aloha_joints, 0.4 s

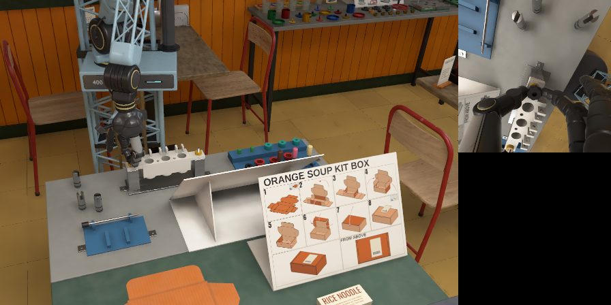R joints -39 29 -34 131 34 29 127, 532 84 925, 0 1 -100, -86 -52 -1, 23, tips 0 -24 175, 30 95 176, 0 22 178, -30 97 176. Torso joints 527. Base. Camera 1815 248 1786, -83 10 -55, 9 100 3
[-0.676, 0.498, -0.585, 2.282, 0.598, 0.508, 2.213, 0.15, 0.000, -0.024, 0.175, 0.030, 0.095, 0.176, 0.000, 0.022, 0.178, -0.030, 0.097, 0.176, 0.527, 0.000, 0.000, 0.000]

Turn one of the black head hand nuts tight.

[-0.654, 0.492, -0.559, 2.280, 0.556, 0.501, 2.118, 0.16, 0.000, -0.025, 0.175, 0.030, 0.095, 0.176, 0.000, 0.023, 0.178, -0.030, 0.097, 0.176, 0.527, 0.000, 0.000, 0.000]
